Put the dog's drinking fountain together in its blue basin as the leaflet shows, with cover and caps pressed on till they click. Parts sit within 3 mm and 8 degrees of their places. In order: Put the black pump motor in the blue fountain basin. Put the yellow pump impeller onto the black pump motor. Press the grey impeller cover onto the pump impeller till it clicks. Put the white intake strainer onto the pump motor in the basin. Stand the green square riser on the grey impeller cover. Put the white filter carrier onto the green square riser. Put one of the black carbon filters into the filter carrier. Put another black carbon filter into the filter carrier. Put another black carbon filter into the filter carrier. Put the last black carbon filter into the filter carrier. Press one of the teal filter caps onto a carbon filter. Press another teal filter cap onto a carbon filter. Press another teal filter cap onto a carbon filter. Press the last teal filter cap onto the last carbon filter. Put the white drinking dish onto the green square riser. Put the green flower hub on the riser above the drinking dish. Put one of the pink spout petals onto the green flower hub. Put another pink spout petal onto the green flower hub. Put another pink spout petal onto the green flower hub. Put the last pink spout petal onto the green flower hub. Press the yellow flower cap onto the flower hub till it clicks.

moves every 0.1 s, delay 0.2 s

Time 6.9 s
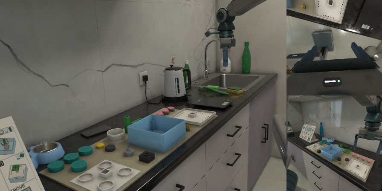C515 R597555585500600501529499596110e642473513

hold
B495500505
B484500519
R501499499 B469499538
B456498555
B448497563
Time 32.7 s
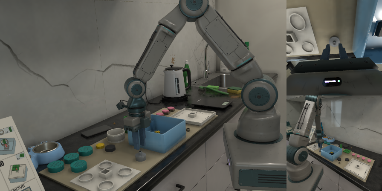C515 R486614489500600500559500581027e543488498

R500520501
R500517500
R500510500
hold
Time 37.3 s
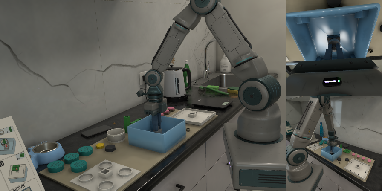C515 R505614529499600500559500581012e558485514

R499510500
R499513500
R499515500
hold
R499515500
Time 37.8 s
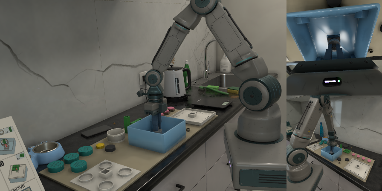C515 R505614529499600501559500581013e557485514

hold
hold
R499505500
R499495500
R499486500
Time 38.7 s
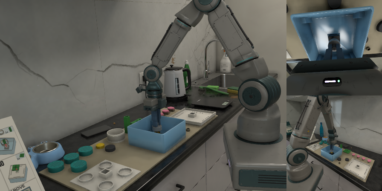C515 R505608529500600501559500581012e560483512

hold
hold
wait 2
R500505500
R500510500500500499500
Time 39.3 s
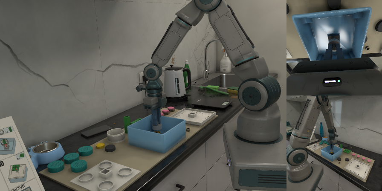C515 R505607529500600500559500581012e561483512

R500511500
R500509500
R500510499
R500512499
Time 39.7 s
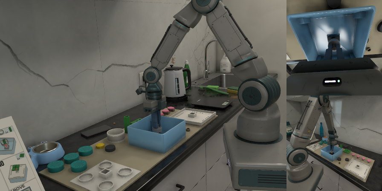C515 R505611529501600500559499581012e559484513

R500508500
hold
hold
hold
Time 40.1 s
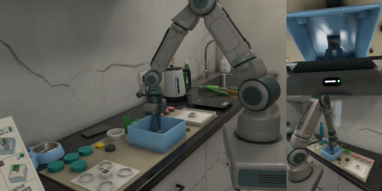C515 R505614529501600500559499581012e557486514

R500504500
R500506500
R500509500
R500511500
R500512500
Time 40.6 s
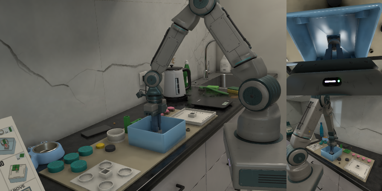C515 R505615529501600500559499581012e556486514

hold
hold
R500506500
R500501500
R500499500
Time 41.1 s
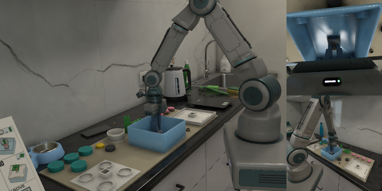C515 R505615529501600500559499581012e556486514

R500498500
hold
R500498500
hold
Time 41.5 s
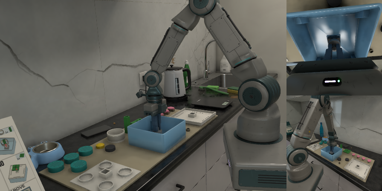C515 R505614529501600500559499581012e557486514

hold
R500501501
R500503501
hold
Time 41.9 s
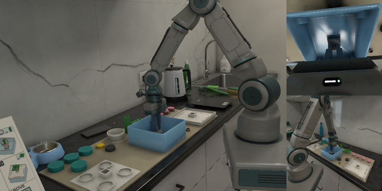C515 R505614529501600500559499581012e557485514

hold
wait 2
R501501500500500500510
hold
hold
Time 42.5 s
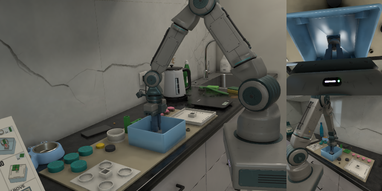C515 R505614529501600500559499581012e557486514

R500501500
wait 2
R498490500
R495478501500500499515
R481472504
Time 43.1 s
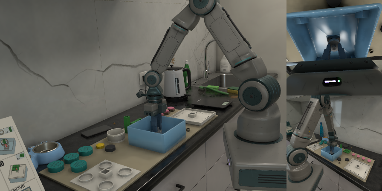C515 R505614529501600500559500581022e557486514

R466475506500500500523
R453485509e483512510
R448494511500500501517
R446499512
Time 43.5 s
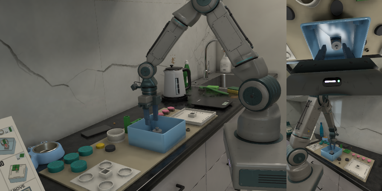C515 R495603531501600500559499581054e556486514

R446500511500500501517
R447501511
R450503511500500501507
R460513509
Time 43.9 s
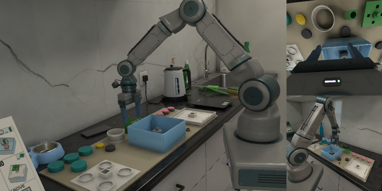C515 R475603536501600500559500581088e546494518

R472523506
R485526503
R495523502
R500513501
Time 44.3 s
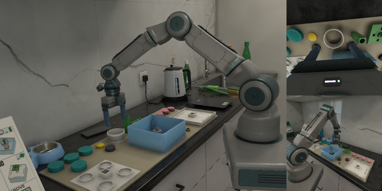C515 R458608540500600500559500581095e533507521

hold
R500500500
hold
R500502500
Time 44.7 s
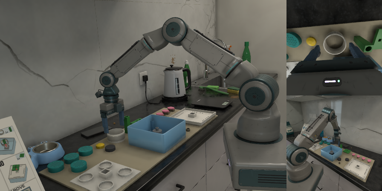C515 R457614540500600500559500581095e531510522

R502508499
R504515499
R503518500
R501517500
R500510500
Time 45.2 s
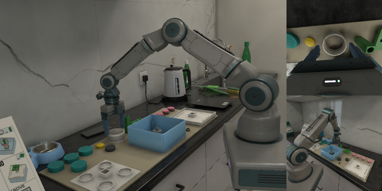C515 R458618540500600500559500581095e530512523

R500503500
hold
R500500500500500500474
hold
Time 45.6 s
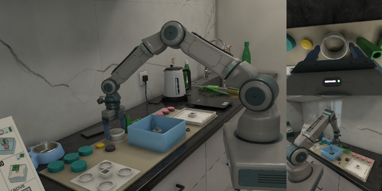C515 R458622540500600500559500581095e529513523

hold
hold
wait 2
R500489500
R500476500e509490501
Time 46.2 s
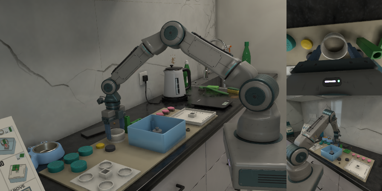C515 R458622540500600500559500581081e529513523

R500462500
R502455500
R511456498
R523464495
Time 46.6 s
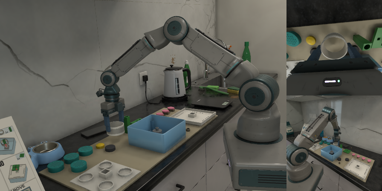C515 R458608540499600500559500581081e534507522

R537478492
R547491490
R552498489
R553499489
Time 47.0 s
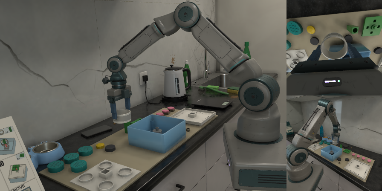C515 R469598538499600500559500581081e542497519

R552498488
R551499488
R546503489
R539509492
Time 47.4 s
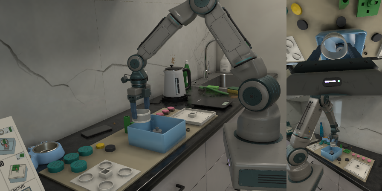C515 R491597532499600500559500581081e557485513

R524519495e504499503
R510528498
R501529500
R500524500
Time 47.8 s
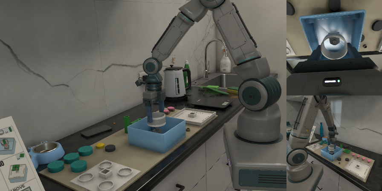C515 R505603529500600500559500581081e564480509

R500513499
R500504500
hold
hold
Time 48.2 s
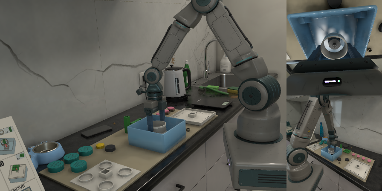C515 R505611529500600500559500581081e559484513

R500507501
R500515501
R500516500
R500511500
R501508500
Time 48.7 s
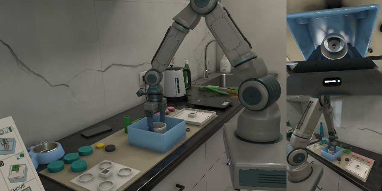C515 R505614529500600500559500581081e557486515

R500507500
R499507499
R500506499
R500503500
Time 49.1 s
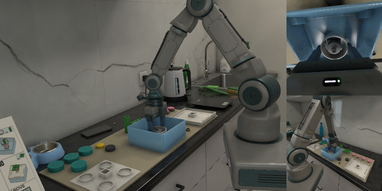C515 R505619529500600500559500581081e554487516

hold
hold
R500501500500500500510
hold
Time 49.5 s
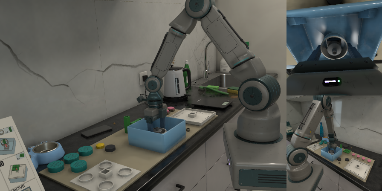C515 R505620529500600500559500581081e553488516

hold
hold
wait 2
R500490501
R498479502500500500494
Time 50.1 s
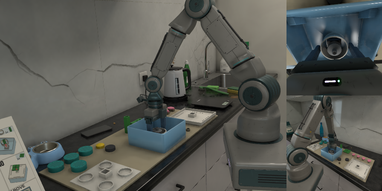C515 R505620529500600500559500581091e553488517

R492469507
R484466513500500500486
R475472521
R468480526500500499488
